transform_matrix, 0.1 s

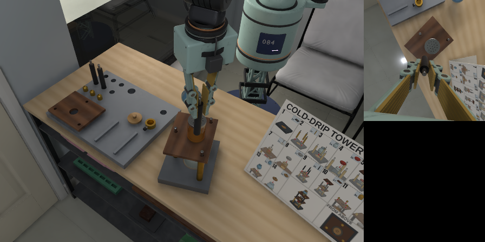R 887 -334 1178, -2 -1 -100, -46 89 0, 20. Base. Camera 1479 -336 1774, -67 -5 -74, -8 100 1
matrix: -0.886 -0.464 -0.019 0.887 -0.464 0.886 -0.009 -0.334 0.021 0.001 -1.000 1.178; gripper: 0.020
base: 0.000 0.000 0.000

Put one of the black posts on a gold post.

matrix: -0.885 -0.465 0.000 0.902 -0.465 0.885 0.000 -0.319 0.001 0.000 -1.000 1.139; gripper: 0.000
